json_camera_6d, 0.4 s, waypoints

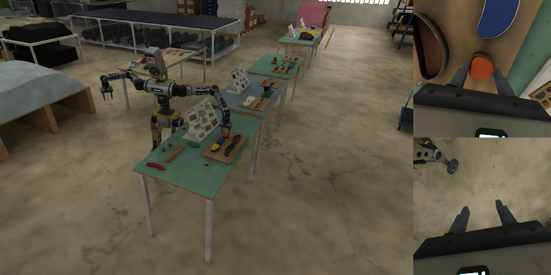R -993 -394 2587, -1 84 54, -86 26 -43, 60. L 174 -37 2371, -1 84 54, -89 -25 37, 57. Base. Camera 1313, 1 -84 -54
{"right": {"position": [-0.993, -0.394, 2.587], "rotation": [0.506, 0.471, -0.723, -0.862, 0.263, -0.433], "gripper": 0.060}, "left": {"position": [0.174, -0.037, 2.371], "rotation": [-0.449, 0.479, -0.754, -0.893, -0.249, 0.374], "gripper": 0.057}, "base": [0.000, 0.000, 0.000]}

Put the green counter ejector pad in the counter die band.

{"right": {"position": [-0.993, -0.394, 2.586], "rotation": [0.506, 0.471, -0.723, -0.862, 0.262, -0.433], "gripper": 0.060}, "left": {"position": [0.163, -0.057, 2.350], "rotation": [-0.382, 0.496, -0.780, -0.924, -0.212, 0.318], "gripper": 0.057}, "base": [0.000, 0.000, 0.000]}
